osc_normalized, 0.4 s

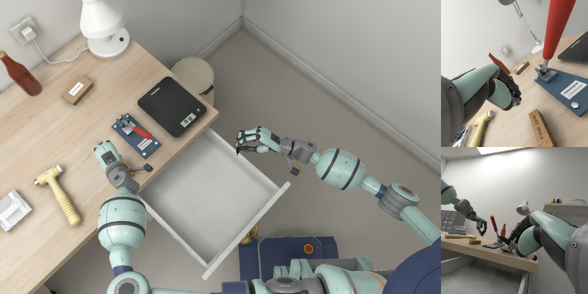R 538 289 939, 0 88 -47, 44 42 79, 8, tips 15 34 125, 23 57 125, 6 58 125, -10 43 56. L 521 724 938, 30 27 -92, -77 -51 -40, 4, tips 15 -36 124, 23 -52 124, 6 -59 125, -10 -43 56. Camera 103 382 2031, 37 -2 -93, -3 -100 1

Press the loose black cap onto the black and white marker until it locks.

[0.000, 0.000, 0.000, 0.000, 0.000, 0.000, 1.00, 0.000, 0.000, 0.000, 0.000, 0.000, 0.000, 0.000, 0.000, 0.000, 0.000, 0.000, 0.000, -0.111, -0.352, 0.052, 0.285, -0.214, -0.145, 1.00, 0.000, 0.000, 0.000, 0.000, 0.000, 0.000, 0.000, 0.000, 0.000, 0.000, 0.000, 0.000]
